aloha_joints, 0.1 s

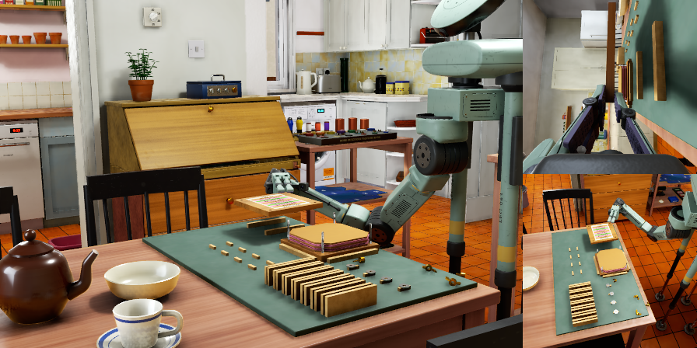R joints 79 42 -49 89 -47 106 -153, 624 -150 842, 8 100 2, 1 2 -100, 13. Torso joints 544. Base. Camera 946 1600 1199, -14 -98 -16, -99 15 -2
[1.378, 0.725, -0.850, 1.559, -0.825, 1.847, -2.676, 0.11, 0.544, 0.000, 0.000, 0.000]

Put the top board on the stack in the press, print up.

[1.405, 0.664, -0.857, 1.676, -0.826, 1.805, -2.617, 0.00, 0.545, 0.000, 0.000, 0.000]
